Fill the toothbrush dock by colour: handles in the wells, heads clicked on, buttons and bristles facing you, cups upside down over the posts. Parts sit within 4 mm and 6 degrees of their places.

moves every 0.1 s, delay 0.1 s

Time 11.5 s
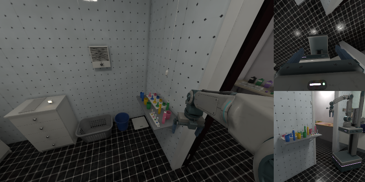C529 R567614335500600501599500485110e544528254

hold
B501500502
B504500506
B508500513
B513500522
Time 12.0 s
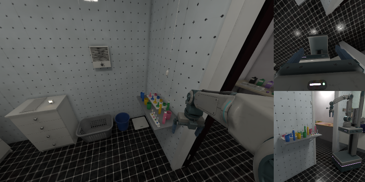C529 R567614335500600501599500485110e544528254

B517500529
B521501535
B524501541
B528501547
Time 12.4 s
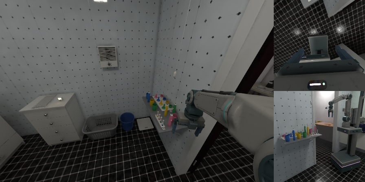C529 R567614335500600501599500485110e544528253

R499500501 B532502552
B536502558
B539502564
B542503567
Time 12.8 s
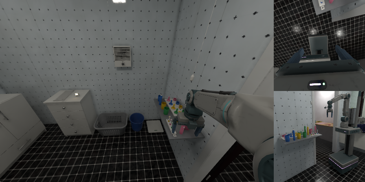C529 R567614335500600501599500485110e544528252

B544503573
B547503577
R499500500 B549504579
B551504583
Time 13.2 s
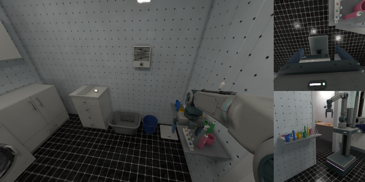C529 R567614335500600501599500485110e544528252

B552504585
B553505586
B554505589
B555505590
